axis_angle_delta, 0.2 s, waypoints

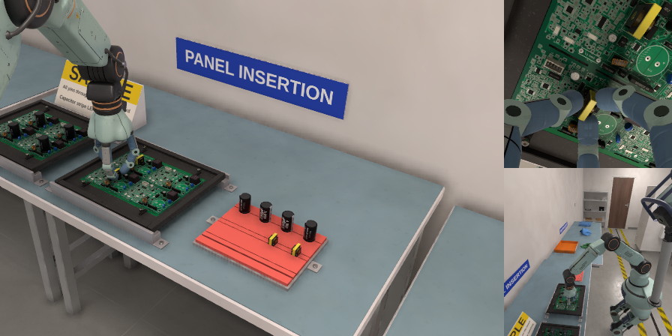R 505 220 47, 1 -1 -100, -1 -100 1, 14, tips 0 -13 146, 14 8 147, -14 8 146. Base. Camera -161 -539 682, 72 44 -54, 54 -84 4

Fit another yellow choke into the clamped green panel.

position: 0.0 0.0 -0.2; gripper: 0.0; thumb: 0.0 0.0 0.0; index: -0.1 -0.1 -0.1; middle: 0.1 0.0 -0.1
